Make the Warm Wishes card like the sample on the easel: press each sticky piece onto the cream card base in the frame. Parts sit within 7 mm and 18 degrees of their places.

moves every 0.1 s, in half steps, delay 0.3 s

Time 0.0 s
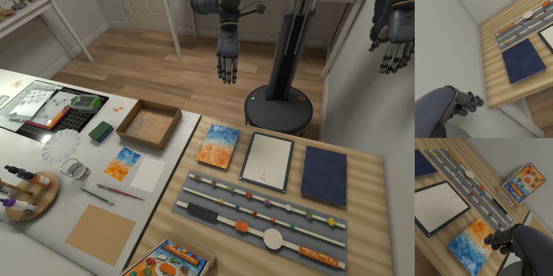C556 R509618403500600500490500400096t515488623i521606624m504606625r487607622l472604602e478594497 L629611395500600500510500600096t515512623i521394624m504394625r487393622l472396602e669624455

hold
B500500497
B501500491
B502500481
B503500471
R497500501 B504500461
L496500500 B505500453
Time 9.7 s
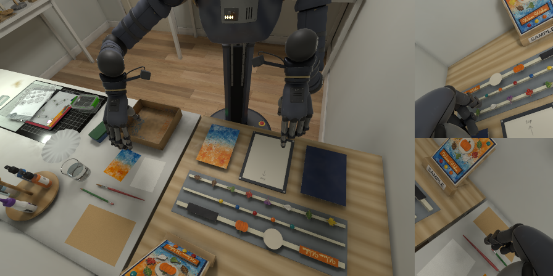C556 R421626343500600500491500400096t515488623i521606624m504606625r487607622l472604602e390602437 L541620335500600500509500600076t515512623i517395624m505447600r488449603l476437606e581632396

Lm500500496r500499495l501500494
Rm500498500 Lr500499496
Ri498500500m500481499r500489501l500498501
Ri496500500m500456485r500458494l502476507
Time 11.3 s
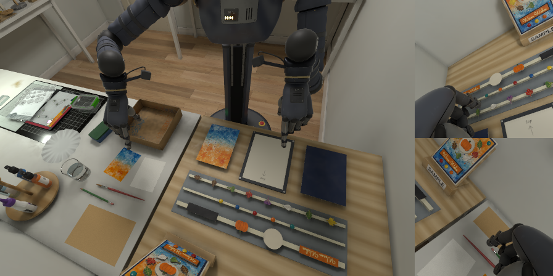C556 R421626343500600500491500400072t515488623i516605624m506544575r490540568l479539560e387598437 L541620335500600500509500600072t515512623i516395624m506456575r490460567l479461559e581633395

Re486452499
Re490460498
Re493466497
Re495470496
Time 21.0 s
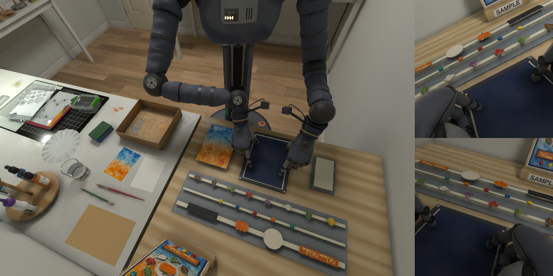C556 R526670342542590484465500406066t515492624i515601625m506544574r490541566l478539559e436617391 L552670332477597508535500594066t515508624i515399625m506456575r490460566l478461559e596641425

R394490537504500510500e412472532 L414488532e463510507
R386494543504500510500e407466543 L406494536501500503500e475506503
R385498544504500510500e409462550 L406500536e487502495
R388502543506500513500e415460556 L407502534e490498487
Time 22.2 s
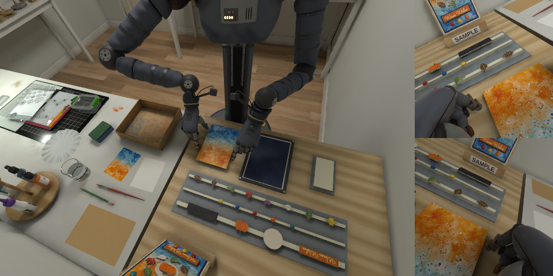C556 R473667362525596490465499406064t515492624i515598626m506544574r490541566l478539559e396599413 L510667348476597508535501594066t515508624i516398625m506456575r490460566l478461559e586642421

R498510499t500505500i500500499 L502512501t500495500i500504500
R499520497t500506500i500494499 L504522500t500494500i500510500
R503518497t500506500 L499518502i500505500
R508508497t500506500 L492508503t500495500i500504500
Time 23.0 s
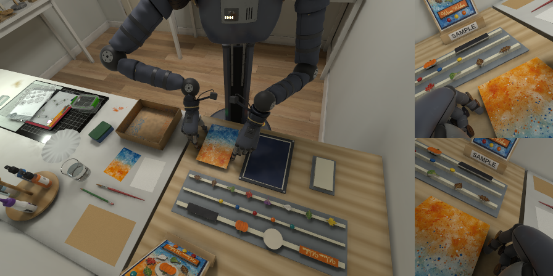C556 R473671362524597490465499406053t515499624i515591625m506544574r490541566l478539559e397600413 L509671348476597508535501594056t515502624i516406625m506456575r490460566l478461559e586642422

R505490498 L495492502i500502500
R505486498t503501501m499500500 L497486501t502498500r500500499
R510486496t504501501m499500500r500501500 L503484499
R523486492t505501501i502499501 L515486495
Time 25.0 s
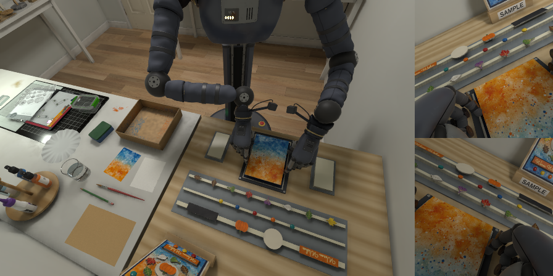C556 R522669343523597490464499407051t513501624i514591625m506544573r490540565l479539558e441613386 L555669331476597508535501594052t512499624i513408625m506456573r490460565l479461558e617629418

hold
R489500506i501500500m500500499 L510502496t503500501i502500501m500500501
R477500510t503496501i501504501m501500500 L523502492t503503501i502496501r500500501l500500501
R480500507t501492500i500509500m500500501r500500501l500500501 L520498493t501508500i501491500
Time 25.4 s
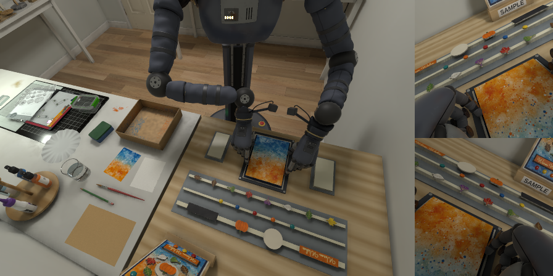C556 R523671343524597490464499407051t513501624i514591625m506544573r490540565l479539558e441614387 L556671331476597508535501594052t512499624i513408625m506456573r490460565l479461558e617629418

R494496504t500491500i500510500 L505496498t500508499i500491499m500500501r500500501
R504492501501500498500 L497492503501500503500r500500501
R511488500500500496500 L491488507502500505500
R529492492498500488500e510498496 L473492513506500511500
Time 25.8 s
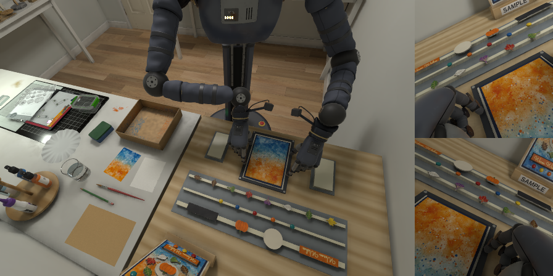C556 R519671344524597490465499406057t515497625i515596626m506543573r490540565l479539559e438614388 L559671329476597508535501594058t515503625i515404626m506456573r490460565l479461559e619628418

R543498485497498481500 L458498518509500514500
R531502487 L467504513508500512500
R513506494500500496500 L488508504
R503514499 L497514501500500500500
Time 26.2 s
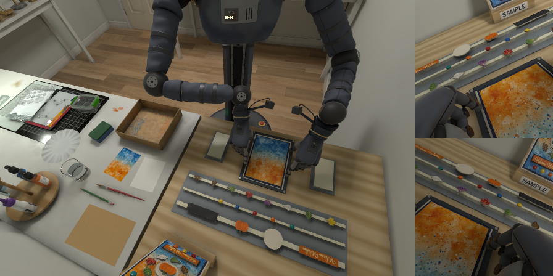C556 R521669344527596490465500406065t515492624i515600625m506544574r490540566l479539559e439614388 L557669330473596509535501594065t515508624i515399625m506456574r490460566l479461559e618628418

R499520502 L499520502
R497514501
hold
R498512499 L500514500t499500500
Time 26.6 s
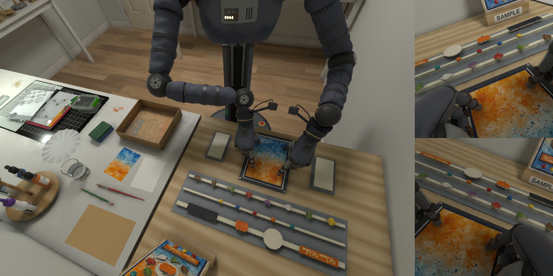C556 R527671342534593489465501406065t515492624i515600626m506544574r490540566l479539559e441615388 L551671333467593514535499594066t515508624i515398625m506456574r490460566l479461559e616630418

hold
R500508500i499502499 L499512502
R500496500499500502500 L499498502500500500500t498499500
R498480499 L501482503497500501500
R491470501499500502500i499503499e491486490 L503470499498498499500i500501500
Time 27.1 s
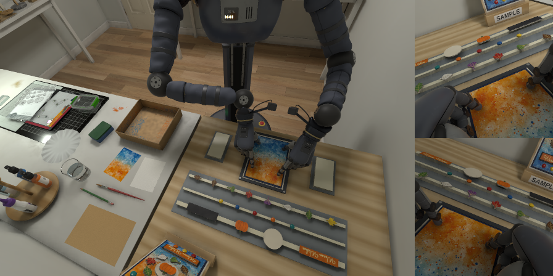C556 R527671342534593488465501406066t516491624i516601625m506544574r490540566l479539559e441615388 L551671333467593513535500594066t516509624i515398625m506456574r490460566l479461559e616630418

R480468503499498504500i500503499e480480490 L501470496497496497500
R458460503501496507500e460470493 L501476492497494492500t501500500
R435446502504492510500e440458493 L503484488497490490500i500499500
R420432500506490513500e426446496 L504490484496486488500
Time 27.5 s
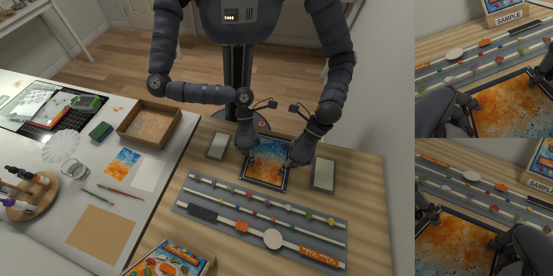C556 R527667342533594488465500406065t515492624i515599626m506544574r490540566l479539559e440614387 L552668333466593512534500594065t514508624i515398625m506456574r490460566l479461559e617629419

R413424502505488515500e423440499 L505494483495484485500
R410420503505488515500e422434506 L505492483496486483500
R412420506505488515500e424432513 L505492483498486484500
R412418504505488515500e428430519 L505488483498484484500
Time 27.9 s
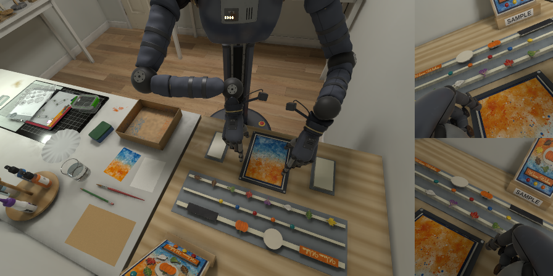C556 R516658342528596490470499405065t515492624i515599626m506544574r490540566l479539559e428605386 L552664330471595508529501596065t515508624i515398625m506456574r490460566l479461559e616630417

R410420503504488517500e431432526 L505486483498484484500
R410420503504490517500e435432532 L505484483498486484500
R412422506505490515500 L505484483498486484500
R419426504503490514500 L505484483500486485500
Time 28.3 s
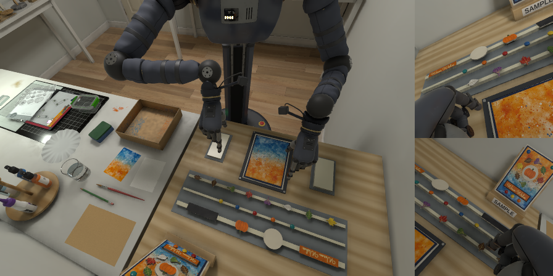C556 R496641343518598495478499402064t515492624i515599626m506544574r490540566l479539559e411591389 L554663326482598503517500598065t515508624i515398625m506456574r490460566l479461559e611631414

R428436503503490514500 L504486484501488487500
R452456502503494510500 L502492490499492491500
R474476500500496504500 L502496494500496494500
R489490500
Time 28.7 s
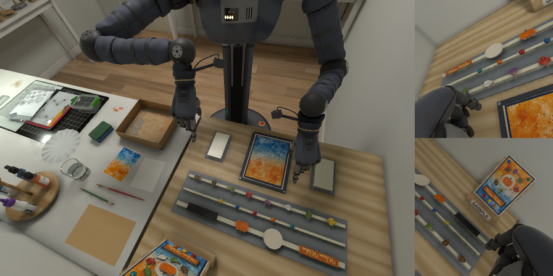C556 R474621344505600499487500401064t515492624i515599626m506544574r490540566l479539559e398577397 L556658322495600500505500600065t515508624i515398625m506456574r490460566l479461559e607631409

hold
hold
hold
B500500493
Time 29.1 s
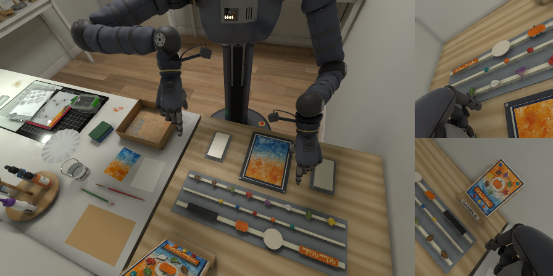C556 R466615345500600500491500400064t515492624i515599626m506544574r490540566l479539559e393572402 L556657320500600500501500600065t515508624i515398625m506456574r490460566l479461559e605631406

B500500480
L498498499 B500500465
R496500500 L496498500 B500500452
R495500502 B500500442
L496500500 B500500434
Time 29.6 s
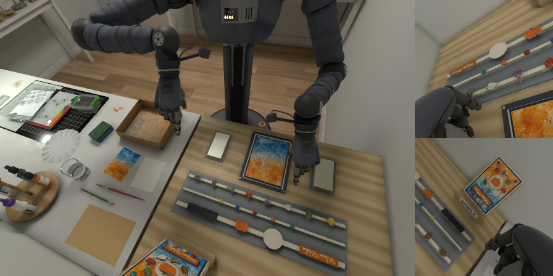C556 R463615346500600500489500401064t515492624i515599626m506544574r490540566l479539559e392572405 L553657319500600500503500600065t515508624i515398625m506456574r490460566l479461559e603631404

B500500430
B500500428
B500500429
B500500432
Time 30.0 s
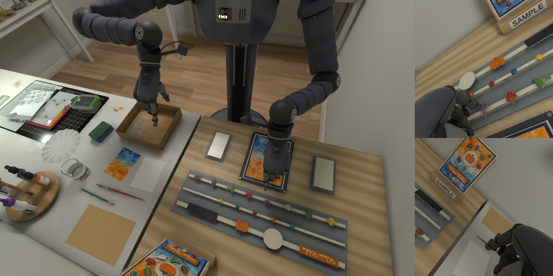C556 R447615355500600500474500403064t515492624i515599626m506544574r490540566l479539559e384572428 L532657316500600500518500598065t515508624i515398625m506456574r490460566l479461559e592631390

B500500439
B500500448
L503500499 B500500460
R503498499502500501500 B500500473
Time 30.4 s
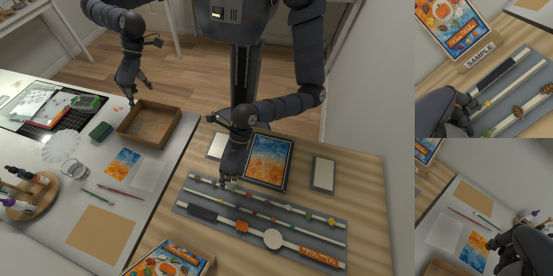C556 R424615376500600500452500412064t515492624i515599626m506544574r490540566l479539559e380572458 L496657317500600500541500591065t515508624i515398625m506456574r490460566l479461559e575631376

L503500499 B500500487
R501500496 L505500498
R501500496
hold
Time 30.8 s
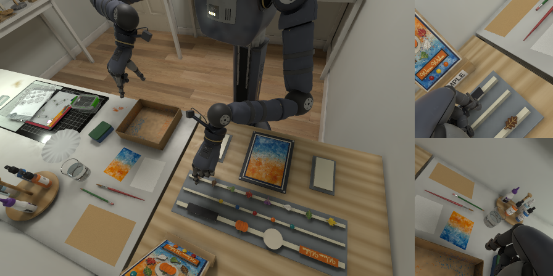C556 R413615389500600500441500419064t515492624i515599626m506544574r490540566l479539559e381572475 L478657321500600500553500585065t515508624i515398625m506456574r490460566l479461559e563631369

hold
L499500502
hold
hold
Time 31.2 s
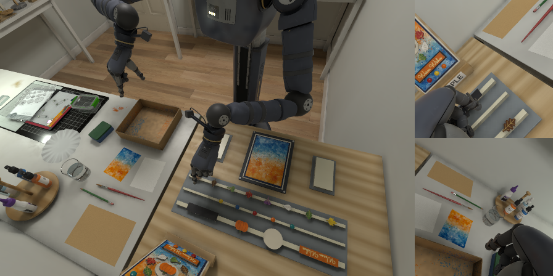C556 R413615389500600500440500420064t515492624i515599626m506544574r490540566l479539559e381572476 L478657321500600500553500585065t515508624i515398625m506456574r490460566l479461559e563631369

L499502491500498500500t500498501i500503501
L498506478500496500500t500488501i500512501
L497514454499492502500t500486500i500513500
L496520429497488501500t500489500i500510500
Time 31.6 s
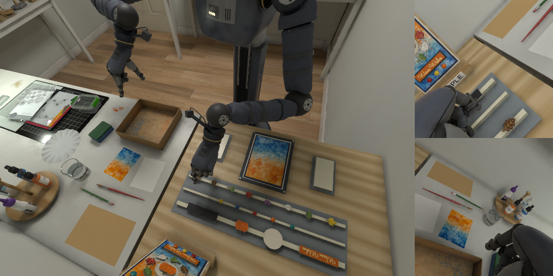C556 R413615389500600500440500420064t515492624i515599626m506544574r490540566l479539559e381572475 L478657321500600500553500585065t515508624i515398625m506456574r490460566l479461559e563631369

L494522412497486501500t500491499i500509499
L495522405497484501500t500487500i500512500
L495518410497484501500t500488500i500511500
L495514421497486501500t500496500i500503500
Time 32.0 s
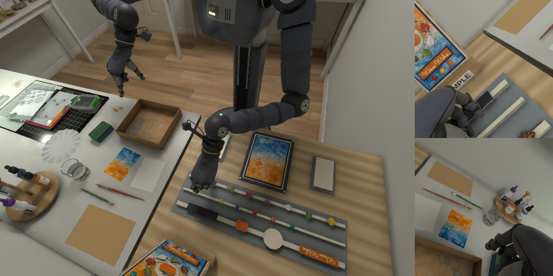C556 R413615389500600500440500420064t515492624i515599626m506544574r490540566l479539559e381572475 L477661309500600499547501588045t515494624i515412626m506456574r490460566l479461559e560630367

L496516445497490501500t500487498i501513498m500500498r500500498l500499499
L499520470498494499500t500498500i500503500m500501500r500500499l500500501
L500526489t500498500i500504500l500500501
L499528497t500504501i500496501m500500501r500500501
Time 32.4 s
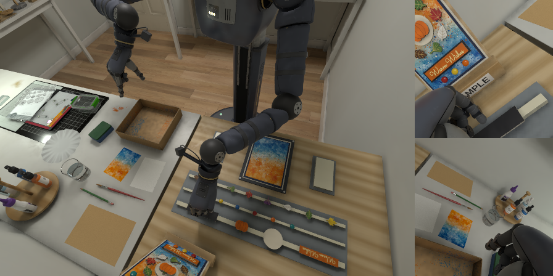C556 R413615389500600500440500420064t515492624i515599626m506544574r490540566l479539559e381572475 L476665290499600498537502593029t515483624i515422625m506456574r490460566l479461559e551626361

L500518500i500498500
hold
hold
L502500501
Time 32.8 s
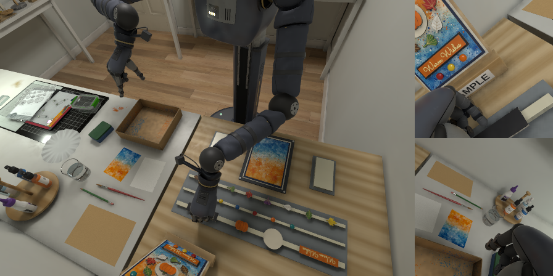C556 R413615389500600500440500420064t515492624i515599626m506544574r490540566l479539559e381572475 L475670288500600498535502594023t515480624i515427625m506457574r490460566l478461560e548626361

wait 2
Lt500491500i500508500
Lt500487500i500511500
Li500511500
Lt500496499i500503499l500500499
Lt500495498i500505498m500500497r500500497l501500497
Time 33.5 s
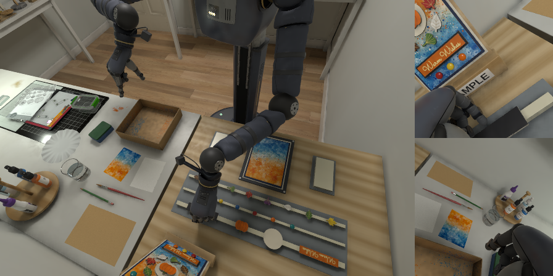C556 R413615389500600500440500420064t515492624i515599626m506544574r490540566l479539559e381572475 L476671288500600498535502594023t515479625i515427625m506456574r490460566l478461560e549626361

hold
L500492500t501493499i501507499m500500497r500500497
L500478500m500500497r500500497l500500497
L505472504
L511474511t500493498m500500497r500499497l500499498
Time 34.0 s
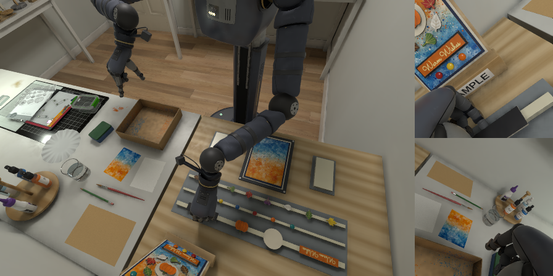C556 R413615389500600500440500420064t515492624i515599626m506544574r490540566l479539559e381572475 L476671288500600498535502594013t515472624i515433625m506456572r490460564l479461558e549626361

L530480527
L553482549
L573488566m500500498r500499499l500499499e591516532
L582494574e603512539
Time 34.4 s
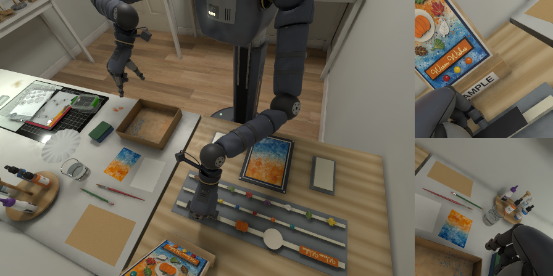C556 R413615389500600500440500420064t515492624i515599626m506544574r490540566l479539559e381572475 L476666288500600498535502594012t515472625i515433626m506456569r490460561l479461555e550626361

L587498578
L588500581
L588500581
L590500581
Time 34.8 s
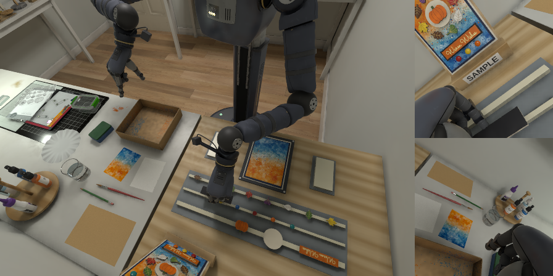C556 R413615389500600500440500420064t515492624i515599626m506544574r490540566l479539559e381572475 L491663302499600497535503594012t515472624i515433626m506456566r490459559l478459554e568629368

L590500581
L588500581
L588502581
L588502581e595436575
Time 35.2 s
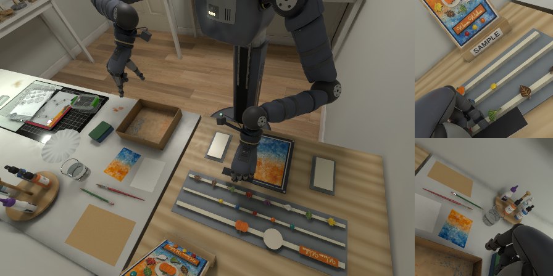C556 R413615389500600500440500420064t515492624i515599626m506544574r490540566l479539559e381572476 L511663320499600497535503594012t515472624i515433626m506456566r490458559l478459554e591628380

L584506577e583432578
L577512572e568434583
L561520557e546450574
L540528535e520474551
